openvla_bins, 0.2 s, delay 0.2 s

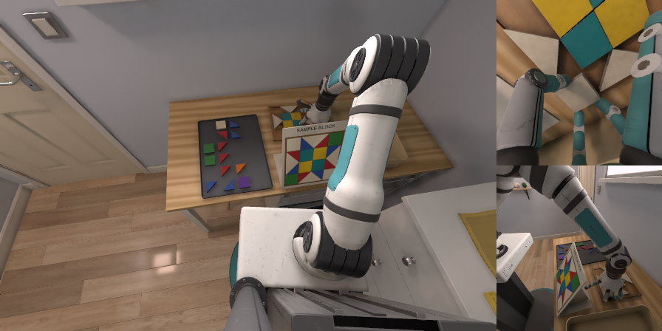R 311 -180 966, 0 46 89, 100 -7 4, 53, tips 0 -34 147, 110 -35 132, 21 28 147, -21 28 147, -107 -35 134. Base. Camera 818, 0 -46 -89

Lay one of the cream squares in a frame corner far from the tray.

127 130 132 127 131 127 81 128 128 128 128 128 128 128 128 128 128 128 128 128 128 128 128 128 128
